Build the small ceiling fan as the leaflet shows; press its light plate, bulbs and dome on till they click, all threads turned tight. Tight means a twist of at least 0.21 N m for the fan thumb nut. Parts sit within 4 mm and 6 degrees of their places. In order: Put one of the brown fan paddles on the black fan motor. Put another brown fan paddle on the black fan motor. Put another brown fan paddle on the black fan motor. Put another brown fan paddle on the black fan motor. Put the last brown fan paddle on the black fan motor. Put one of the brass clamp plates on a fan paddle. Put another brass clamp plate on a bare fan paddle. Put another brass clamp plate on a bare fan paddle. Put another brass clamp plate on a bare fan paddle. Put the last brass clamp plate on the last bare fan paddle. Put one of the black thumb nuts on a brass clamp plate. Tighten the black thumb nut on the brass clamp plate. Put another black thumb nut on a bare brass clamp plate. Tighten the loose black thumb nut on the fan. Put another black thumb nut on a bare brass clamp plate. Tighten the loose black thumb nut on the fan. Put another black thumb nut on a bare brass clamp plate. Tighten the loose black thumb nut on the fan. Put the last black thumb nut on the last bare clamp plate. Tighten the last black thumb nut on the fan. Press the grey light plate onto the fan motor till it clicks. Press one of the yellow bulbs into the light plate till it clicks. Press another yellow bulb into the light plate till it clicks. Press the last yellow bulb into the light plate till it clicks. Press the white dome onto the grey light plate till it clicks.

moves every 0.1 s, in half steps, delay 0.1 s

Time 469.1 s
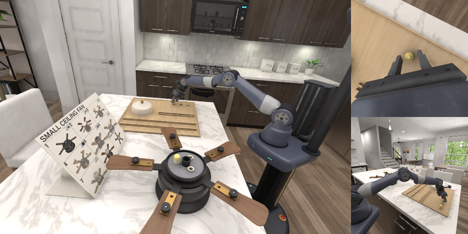C528 R508645590468588534573500568041e591569519

hold
hold
hold
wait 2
R501466498500500500490
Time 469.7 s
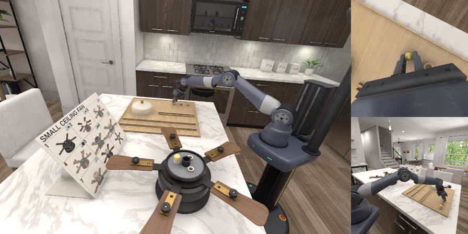C528 R508645590468588534573500568021e591569519

R502436492
R505428466500498500500
R507438433
R509452400500496500500
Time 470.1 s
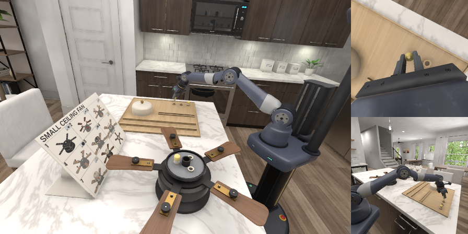C528 R508635587468588534573501568021e593563517

R512464379501496498500
R514472366501496498500
R513476364498496499500
R514480366498496499500
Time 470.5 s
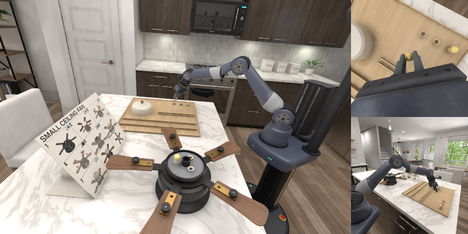C528 R509626562467588534571500570021e597544503

R514480366498496499500
R513478365500494500500
R513478368
R512480370498496499500
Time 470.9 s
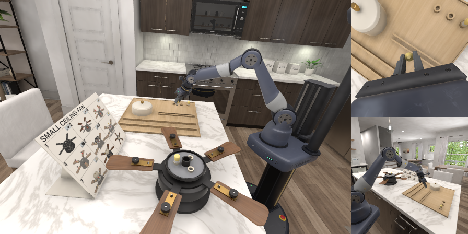C528 R511622533466588532568500573021e603533488

R513480368498496499500
R513478365498494499500
R512478370
R511478369500496500500
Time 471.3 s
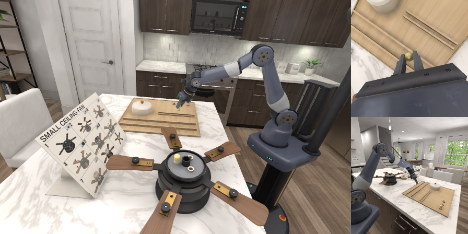C528 R513618504465589531566500575021e608526475

R512480370500496500500
R512480367500494500500
R511480369498494499500
R511478369498496499500
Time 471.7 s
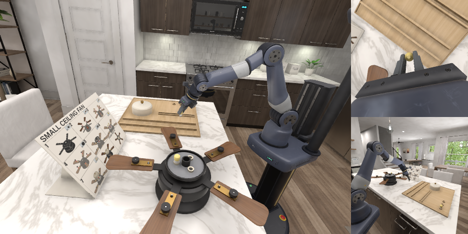C528 R514613475464588530564500577021e612524463

R512478370498496499500
R512482370500496500500
R511482369499496502500
R511484369499494502500
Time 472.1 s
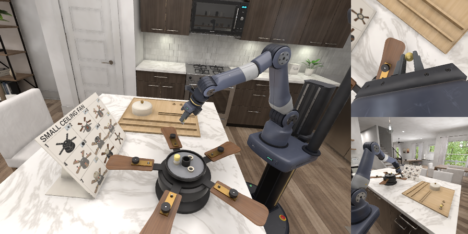C528 R516609446464589528561500579021e613524453

R511484369498494499500
R512484370498496499500
R512484367500496500500
R512488367500494500500
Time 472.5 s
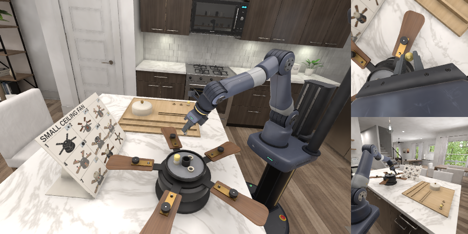C528 R518606417462589527559500581021e611529440

R511492369
R510494378499496502500
R510496391499496502500
R508498420
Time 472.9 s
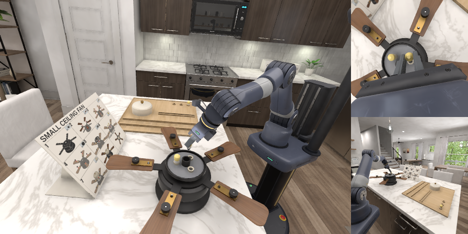C528 R519604388462589526556500583021e607539425

R506500444498498499500
R501498464
R501498478500498500500
R502500488
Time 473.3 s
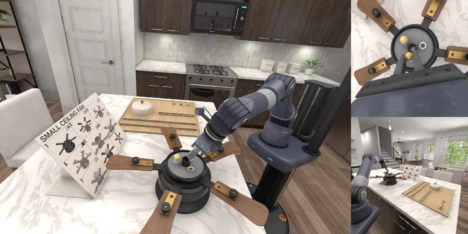C528 R520604373461589525555500584021e605548417

R502498492
R501498498
hold
hold
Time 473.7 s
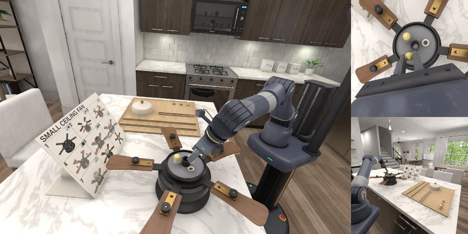C528 R520604371461589525554500584021e605551415

hold
hold
hold
R501498507
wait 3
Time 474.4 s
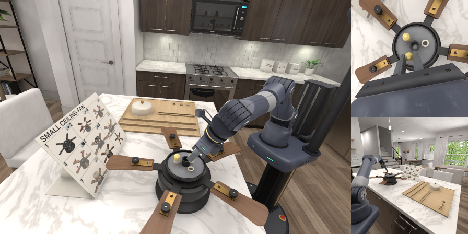C528 R520604371461589525554500584021e605550415

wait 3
R504518505499498502500
R504536505
R503534504
R502524501
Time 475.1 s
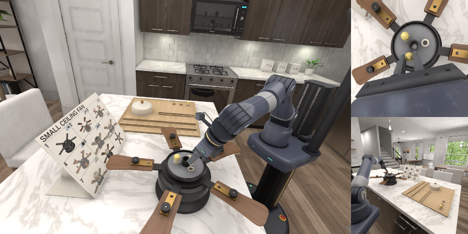C528 R520608372460588524554501584021e605549416

R504514502
R503508504
R501506503
R501504503
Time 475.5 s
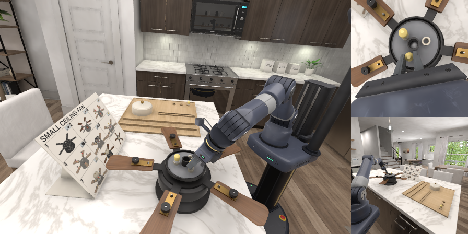C528 R521612371460589524553501584021e605549416

hold
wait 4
R501510503
R501518503
R501526503
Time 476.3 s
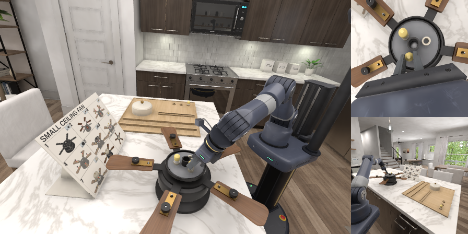C528 R521613371460588524554501584021e605549415

R500530504
R500532504499500497500
R500536504
hold
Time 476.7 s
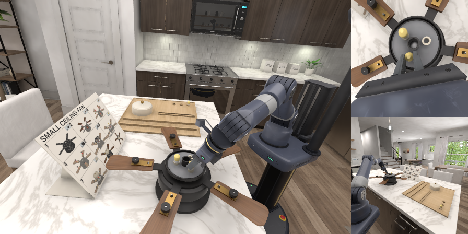C528 R521613371459588524553502584021e605549415

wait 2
R500528504
R500518504
R500512504
R500506504
